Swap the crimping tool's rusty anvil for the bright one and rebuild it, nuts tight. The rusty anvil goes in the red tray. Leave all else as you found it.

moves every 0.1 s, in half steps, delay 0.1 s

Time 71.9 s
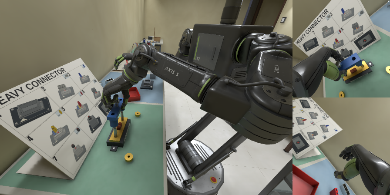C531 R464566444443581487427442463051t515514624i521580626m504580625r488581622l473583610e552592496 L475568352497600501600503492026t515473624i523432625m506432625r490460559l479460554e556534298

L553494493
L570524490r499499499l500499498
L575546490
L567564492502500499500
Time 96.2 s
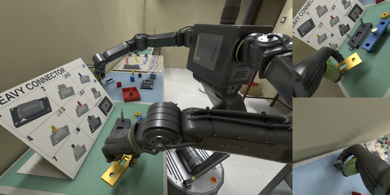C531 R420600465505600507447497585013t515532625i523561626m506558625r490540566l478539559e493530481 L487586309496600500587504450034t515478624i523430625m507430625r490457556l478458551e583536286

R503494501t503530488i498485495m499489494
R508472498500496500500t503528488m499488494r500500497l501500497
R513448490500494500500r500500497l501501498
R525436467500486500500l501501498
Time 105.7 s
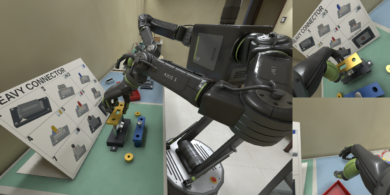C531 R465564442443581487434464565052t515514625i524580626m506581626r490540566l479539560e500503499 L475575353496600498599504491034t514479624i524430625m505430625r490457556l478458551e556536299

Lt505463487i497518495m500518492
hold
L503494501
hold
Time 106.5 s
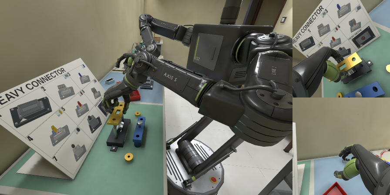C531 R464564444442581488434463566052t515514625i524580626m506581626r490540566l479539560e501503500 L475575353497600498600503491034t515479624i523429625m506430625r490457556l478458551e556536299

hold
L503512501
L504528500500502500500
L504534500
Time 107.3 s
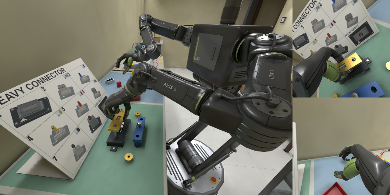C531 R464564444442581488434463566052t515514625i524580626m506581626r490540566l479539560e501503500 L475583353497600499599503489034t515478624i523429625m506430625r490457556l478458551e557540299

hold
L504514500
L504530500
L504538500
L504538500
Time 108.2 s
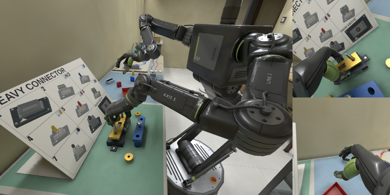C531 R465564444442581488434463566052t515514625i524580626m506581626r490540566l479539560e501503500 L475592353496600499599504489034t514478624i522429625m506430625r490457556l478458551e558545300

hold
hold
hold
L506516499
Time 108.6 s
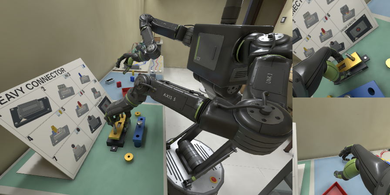C531 R465564444442581488434463566052t515514625i524580626m506581626r490540566l479539560e500503500 L475592353496600499599504489034t514478624i522429625m507429625r490457556l478458551e558545300

L506506499e501494497
L504494500
L504480500
L504460500
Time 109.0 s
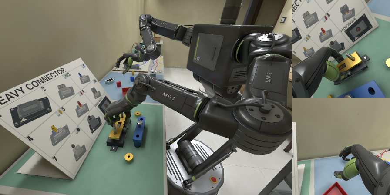C531 R464564444442581488434463566052t515514625i524580626m506581626r490540566l479539560e501503500 L475592353497600499599502489034t515478624i523429625m507429625r490457556l478458551e557544300

L504442500
L503434501
L503434498
L508434486
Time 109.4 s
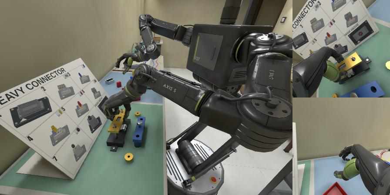C531 R464564444442581488434463566052t515514625i524580626m506581626r490540566l479539560e501503500 L475583353497600498599503489034t515478624i523429626m507429625r490457556l478458551e557540299

L514434467
L526446440
L536464418e562474458
L542492403e577484457
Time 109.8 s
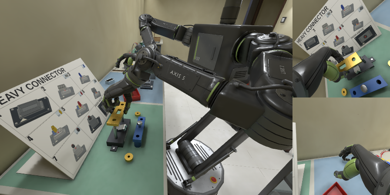C531 R464564444442581488434463566052t515514625i524580626m506581626r490540566l479539560e501503500 L478570346497600498599503489034t515478624i523429626m507429625r490457556l478458551e562534294

L544514402e582496463
L542536408e582504470
L539544414e572502478
L540554416499498498500e568502482
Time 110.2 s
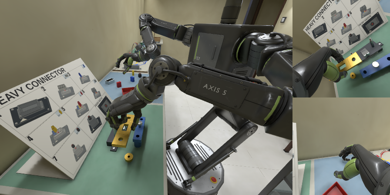C531 R465564443442581488434463566052t515514625i524580626m506581626r490540566l479539560e500502500 L488573325496600499599504489034t515478624i523429626m507429625r490457556l478458551e580532286

L537550419e558500488
L534538430e546496492
L527526446
L514510472
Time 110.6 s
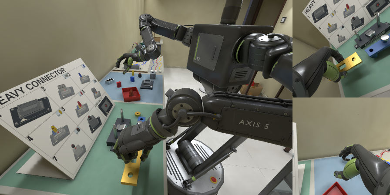C531 R464564443442581488434463566052t515514625i524580626m506581626r490540566l479539560e501503500 L496584308497600499599503490034t515478624i523429626m507429625r490457556l478458551e593532283

hold
hold
hold
L501494502
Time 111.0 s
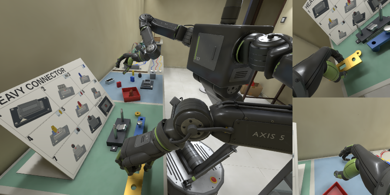C531 R464564443442581488434463566052t515514625i524580626m506581626r490540566l479539560e501503500 L497586304497600499599503490034t515478624i523429626m507429625r490457556l478458551e596532283

Rt501499499i500502500m500499499 L503494501
Rt500493500i498508501m499489495
Rt500485501i495517501m498473481
Rt500479499i494521498m499467463
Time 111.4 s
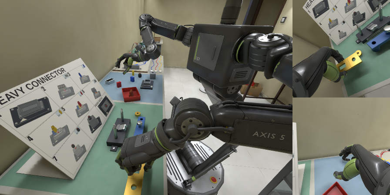C531 R464564443442581488434463566055t515510625i523586626m506573622r490540566l479539560e501503500 L497586304497600499599503490034t515478624i523429626m507429625r490457556l478458551e596532283

Rt500481498i493516497m501477458
Rm501490471
Ri498503499m501498487
Rm501500495
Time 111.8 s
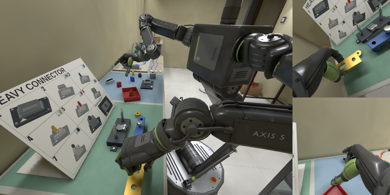C531 R464564443442581488434463566071t515489623i515606624m506544577r490540566l479539560e501503500 L497586304497600499599503490034t515478624i523429626m507429625r490457556l478458551e596532283

Rm500500498
Rm500500499
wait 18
Lt504464487i499519494m499518492
hold
hold
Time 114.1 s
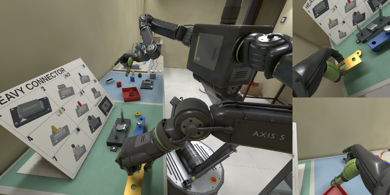C531 R464564443442581488434463566072t515488623i515606624m506544574r490540566l479539560e501503500 L497586304497600499599503490034t515478624i524429625m507429625r490457556l478458551e596532283

hold
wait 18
Lt505463486
hold
hold
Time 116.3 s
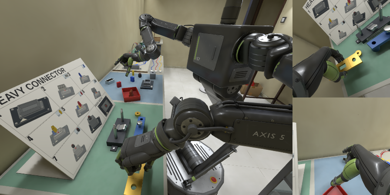C531 R464564443442581488434463566072t515488623i515606624m506544574r490540566l479539560e501503500 L497586304497600499599503490034t515478624i524430625m507429625r490457556l478458551e596532283

hold
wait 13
R506474490505488493500t500508502i500492502
R508450477510472485500t500518502i500483502
R508436470516458480500i500484501
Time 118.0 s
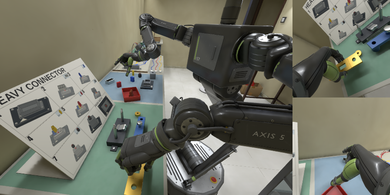C531 R465562442445582487431463563069t515489623i515604624m506544574r490540566l479539560e501501501 L497586304497600499599503490034t515478624i524430625m507429625r490457556l478458551e596532283

R508432466523448476500t500511500i500489500
R507430464528444477500t500509500i500490500
R507430464530446481500t500511500i500489500
R509440467525456488500t500511500i500489500e524458502
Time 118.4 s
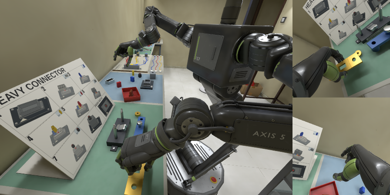C531 R467549434465592485409470528042t515507625i515585626m506544574r490540566l479539560e510491508 L497586304497600499599503490034t515478624i524430625m507429625r490457556l478458551e596532283

R508452473518470495500t500509500i500495500
R507472487510484497500t500500499i500497499
Rt501509498i501487497m500500498r500500498l500500498
Rt500503499i500495499m500500499r500500499l500500499
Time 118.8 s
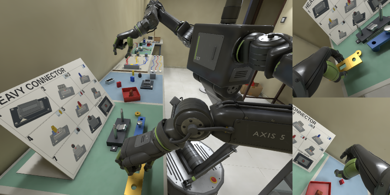C531 R469539428474596492404474501026t515518625i515575625m506544574r490540566l479539560e514484508 L497586303497600499599503490034t515478624i524430625m507429625r490457556l478458551e596532283

Rt501514498i501488498m500500498r500501498l500500498
Rt499497501i499507502m500500501r500500501l500500501
Rt500496501
R499500503m500500502
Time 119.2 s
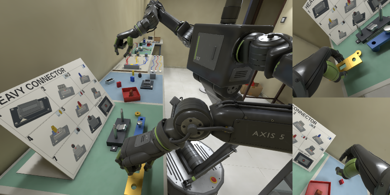C531 R469539429474596492403474500013t515527623i516566624m506543573r490540565l479539558e514484508 L497586304497600499599503490034t515478624i524430625m507429625r490457556l478458551e596532283

hold
R500500504t500499500
hold
hold
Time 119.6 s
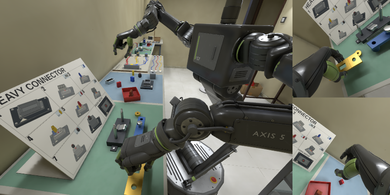C531 R469539429474596492403474501024t515520624i515574626m506543574r490540566l479539560e514484509 L497586304497600499599503490034t515478624i524430625m507429625r490457556l478458551e596532283

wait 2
R505502497498500497500
R510506490493500492500
R517512481488500486500
R524516473483500482500
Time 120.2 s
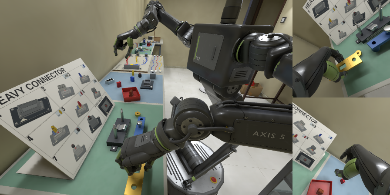C531 R470540428477597490403477501024t515520624i515574626m506543574r490540566l479539560e513484508 L497586304497600499599503490034t515478624i524430625m507429625r490457556l478458551e596532283

R531520464479500475500e492504491
R539522455473500469500e491504489
R549520445469500462500e486508487
R558516435464502456500e483510486
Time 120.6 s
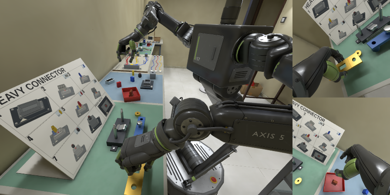C531 R477545419495597475400496504024t515520624i515574626m506543574r490540566l479539560e511485506 L497586304497600499599503490034t515478624i524430625m507429625r490457556l478458551e596532283

R567510428460504449500e481514483
R573500422457506444500e482514480
R580486414453510437500e481514479
R586470408450514432500e479516475
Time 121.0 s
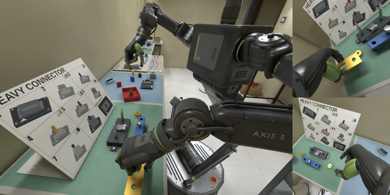C531 R492547402528581449406534503024t515520624i515574626m506543574r490540566l479539560e507488502 L497586304497600499599503490034t515478624i524430625m507429625r490457556l478458551e596532283

R585452406448516424500e478516473
R581434407447520418500e478516469
R570418408447524410500e477518467
R555406414451528404500e477518463
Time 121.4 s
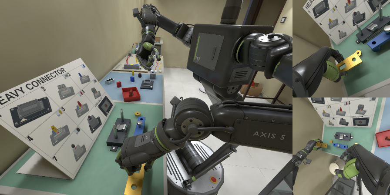C531 R512535380552532421439579492024t515520624i515574626m506543574r490540566l479539560e503490496 L497586304497600499599503490034t515478624i524430625m507429625r490457556l478458551e596532283

R536398420452532398500e477520460
R513398429457534396500e477522460
R489404440462536391500e480522456
R467420450465538389500
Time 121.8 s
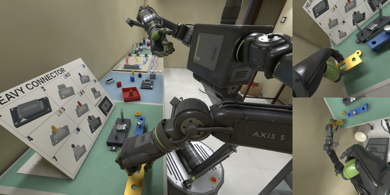C531 R519512361530469410504595469024t515520624i515574626m506543574r490540566l479539560e499493487 L497586304497600499599503490034t515478624i524430625m507429625r490457556l478458551e596532283

R450440459469540389500 Lt505463486i497519494m499517494
R437464469473542391500
R432490476479544393500
R435516486483542397500
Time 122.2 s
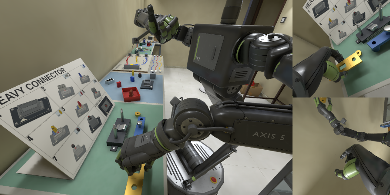C531 R506498351465452420557557441024t515520624i515574626m506543574r490540566l479539560e495498478 L497586304497600499599503490034t516478624i523429625m507430625r490457556l478458551e596532283

R441538494489542403500
R453554501493544410500
R467566507497544417500
R482574513501542424500
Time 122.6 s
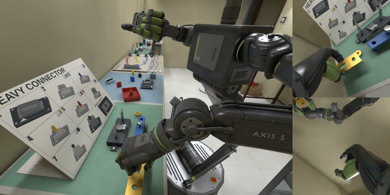C531 R491507349418492443557507418024t515520624i515574626m506543574r490540566l479539560e493502468 L497586304497600499599503490034t516478624i523429625m507430625r490457556l478458551e596532283

R495574519505540435500
R504570523508538445500
R513566527509536451500
R518558529511532459500e504502466
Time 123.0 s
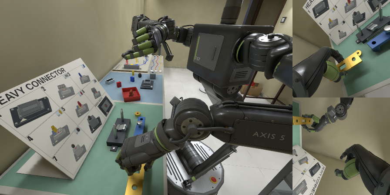C531 R488526353412538471527488404024t515520624i515574626m506543574r490540566l479539560e492506460 L497586304497600499599503490034t516478624i523429625m507430625r490457556l478458551e596532283

R521552529513530465500
R520542528512526473500
R521534525511520478500
R517524522509516483500
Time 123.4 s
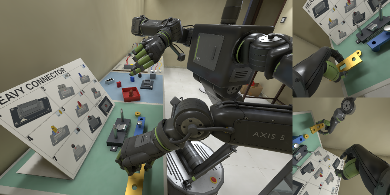C531 R492539360422562494502493400024t515520624i515574626m506543574r490540566l479539560e493508454 L497586304497600499599503490034t516478624i523429625m507430625r490457556l478458551e596532283

R515518519508514489500
R511510515505510493500
R507504508 Lt503463486
hold
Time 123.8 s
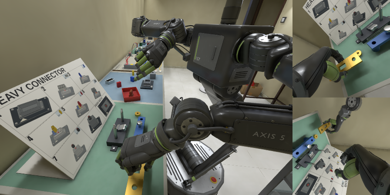C531 R495544364428570506491499400024t515520624i515574626m506543574r490540566l479539560e493508451 L497586304497600499599503490034t516478624i523429625m507430625r490457556l478458551e596532283

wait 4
R502496503
hold
hold
R499526494
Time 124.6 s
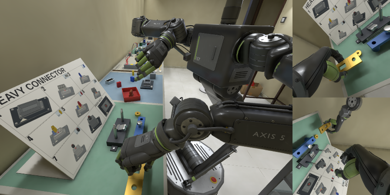C531 R496544364429570506491500400024t515520624i515574626m506543574r490540566l479539560e493508451 L497586304497600499599503490034t515478624i523429625m507429625r490457556l478458551e596532283

R496556484
R494580478
R495590475e504552470
R496596472e506552469 Le500500500
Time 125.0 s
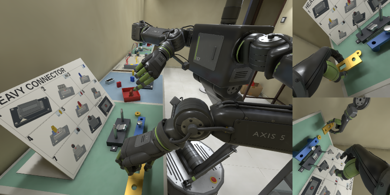C531 R495555361429570507491500400024t515520624i515574626m506543574r490540566l479539560e493515448 L497586304497600499599503490034t515478624i523429625m507429625r490457556l478458551e596532283

R494596473500500500500e508556473
R491596475e510560476
R487592477e512556477
R480574486e509544488
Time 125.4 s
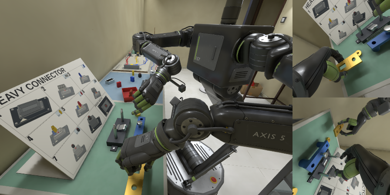C531 R493577354429570507490500400024t515520624i515574626m506543574r490540566l479539560e495527442 L497586304497600499599503490034t515478624i523429625m507429625r490457556l478458551e596532283

R476552498e504528500
R483526503e502516503
hold
hold
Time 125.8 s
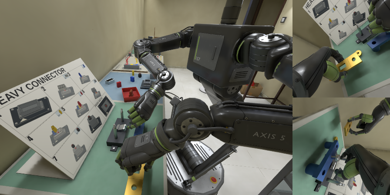C531 R488589352429570507490500400024t515520624i515574626m506543574r490540566l479539560e496534441 L497586304497600499599503490034t515478624i523429625m507429625r490457556l478458551e596532283

hold
hold
R490512506
R479526507501500502500
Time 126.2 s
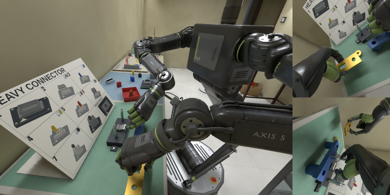C531 R488589352429570507491500400024t515520624i515574626m506543574r490540566l479539560e496534441 L497586304497600499599503490034t515478624i523429625m507429625r490457556l478458551e596532283

R474530508 Lt502463486i498518495m499517493
R476526507
R479520507
R482514505t500505500i500493499
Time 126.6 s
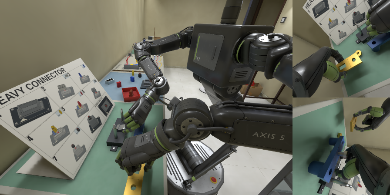C531 R483596353428569507491501400024t515520624i515574626m506543574r490540566l479539560e496538443 L497586304497600499599503490034t514478624i522429625m507429625r490457556l478458551e596532283

R492508502
Ri500494500
Rt500504500i500496500
Rt500504500i500496500
Rt501500500i500499500
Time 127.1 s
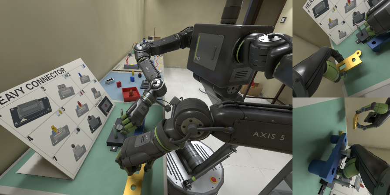C531 R481598353428569507491501400016t515525624i515568626m506543574r490540566l479539560e497539444 L497586304497600499599503490034t513478624i522429625m507429625r490457556l478458551e596532283

Rt501509498i501490498m500500498r500500499l500500499
Rt502518495i503481494m500500497r500500497l501500497 Lt505463486
R502496503t502525492i504475491m500500497
R502490503m500500497r500500497l501501497
R501484502t502525492i504475491m500500497r500500497l501500497
R499478503500502496500m500500497r500500497l500500498
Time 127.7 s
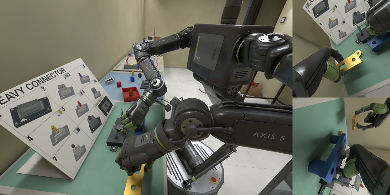C531 R481597353428569507491500400013t515527624i515566625m507544570r490540562l479539556e496539444 L497586304497600499599503490034t514478624i522429625m507429625r490457556l478458551e596532283

R499474503498502488500m500500497r500500497l500500498
R495472503496500477500e491472512
R491474505497500467500m500500497r500501497l500501498
R487476505495500459500
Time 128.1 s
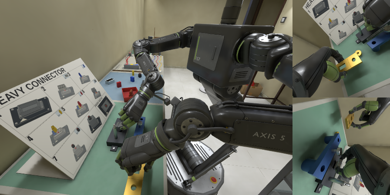C531 R480593353438578507490501400013t515526624i515565625m507544567r490540559l479540554e495535446 L497586304497600499599503490034t514478624i522429625m507429625r490457556l478458551e596532283

R489480504493500451500m500500497l500501498
R484482504494500448500
R484484504494500448500m500501498r500501499l500501499
R484488504493500447500
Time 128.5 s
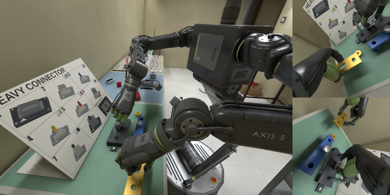C531 R478590353470595504490501401013t515526624i515565625m507544564r490541557l478541552e493530450 L497586304497600499599503490034t514478624i522429625m507429625r490457556l478458551e596532283

R484492504493500447500
R485498506493500447500r499501499
R489502504494500448500
R491506505494500453500
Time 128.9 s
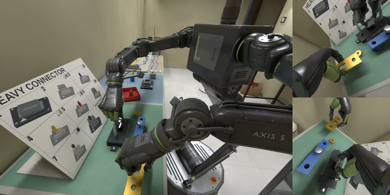C531 R475589353510600500490501401013t515526624i515565625m507545563r490542556l478541551e494534450 L497586304497600499599503490034t514478624i522429625m507429625r490457556l478458551e596532283

R493508504495500459500
R496508505497500470500
R499506503496500481500
R502502503498500492500
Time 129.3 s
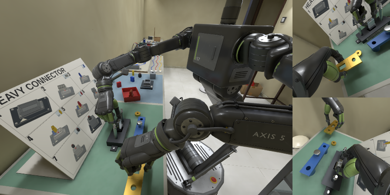C531 R474591353537593497490501400013t515527624i515565625m507545563r490542556l478541551e497541443 L497586303497600499599503490034t514478624i522429625m507429625r490457556l478458551e596532283

hold
hold
hold
R501496502499498498500 Lt506463486
R500498500498498497500
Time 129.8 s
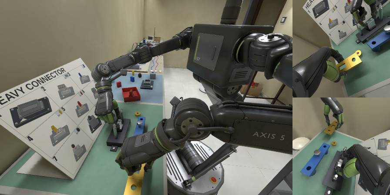C531 R475592353539592497490501400013t515527624i515565625m507545563r490542556l478541551e498541442 L497586304497600499599503490034t514478624i522429625m507429625r490457556l478458551e596532283

R503498501498498497500
R502498503
R502500503
R502502503
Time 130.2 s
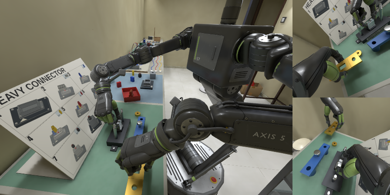C531 R474592353541591496492500400013t515527624i515565625m507545563r490542556l478541551e499542440 L497586303497600499599503490034t516478624i522429625m507429625r490457556l478458551e596532283

R504504503
R504506503
R502508503
R502506503
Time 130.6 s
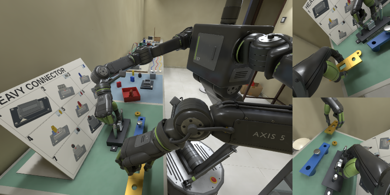C531 R475594353541591496492500400013t515527624i515565625m507545563r490542556l478541551e499543439 L497586304497600499599503490034t516478624i522429625m507429625r490457556l478458551e596532283

R502504503
R502502503
R502500503 Lt503463486
hold
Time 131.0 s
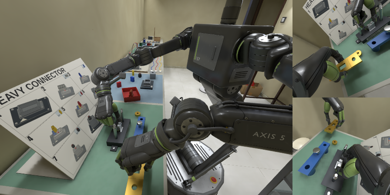C531 R475595353541591496492500400013t515527624i515565625m507545563r490542556l478541551e499543439 L497586304497600499599503490034t516478624i522429625m507429625r490457556l478458551e596532283

hold
R502498503
Rt502519494i503481494r500501500
Rt500507499i501493499
Rt500499500i500501500r500499500
Rt500497500i500503500r500499500
